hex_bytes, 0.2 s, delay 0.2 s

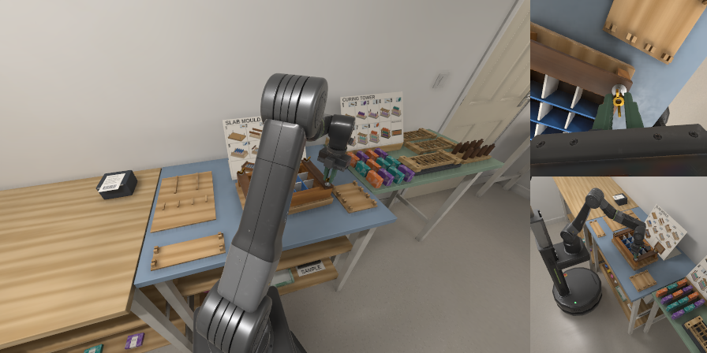R 260 502 618, -1 100 0, 72 0 -69, 15. Base. Camera 1490, 0 62 78, 100 0 0

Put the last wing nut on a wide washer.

7FB7FB7FF800800800FFF800800800
